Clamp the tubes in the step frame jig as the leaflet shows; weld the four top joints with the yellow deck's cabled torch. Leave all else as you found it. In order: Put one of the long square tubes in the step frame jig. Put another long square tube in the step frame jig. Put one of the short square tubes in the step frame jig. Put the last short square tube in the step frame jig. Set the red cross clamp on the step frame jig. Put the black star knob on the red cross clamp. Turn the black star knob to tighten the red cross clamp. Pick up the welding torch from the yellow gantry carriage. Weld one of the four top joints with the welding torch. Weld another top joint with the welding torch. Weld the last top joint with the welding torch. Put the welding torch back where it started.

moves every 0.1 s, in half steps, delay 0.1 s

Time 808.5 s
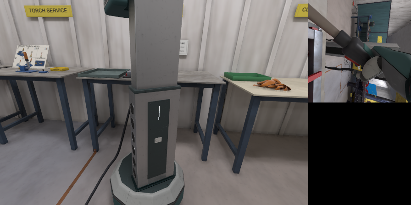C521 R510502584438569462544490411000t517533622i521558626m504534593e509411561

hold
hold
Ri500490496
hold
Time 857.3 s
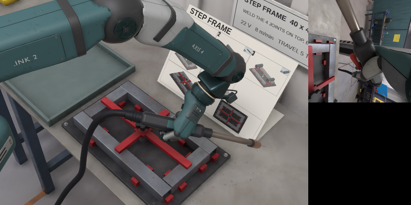C547 R515701408441574532470517406002t514527625i518548619m505539601e489599389

R574494466516506492500
R574494468514504492500
R574496468514504492500
R574498468514502492500
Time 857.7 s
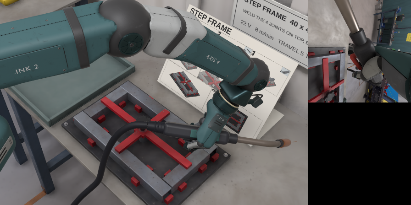C547 R531702404450576542471531409002t514527625i518548619m505540601e492602383

R570500470512502492500
R568500472512502490500
R562500476510500490500
R556502478510500490500
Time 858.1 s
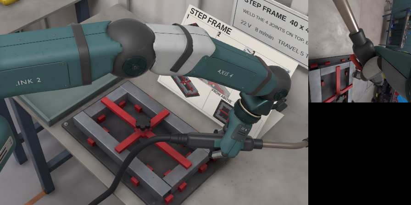C547 R547704400461578549477544413002t513527625i518548619m505540601e493610377

R542500482506500494500
R528496486504500498500
R512494490502500502500i500499501
hold
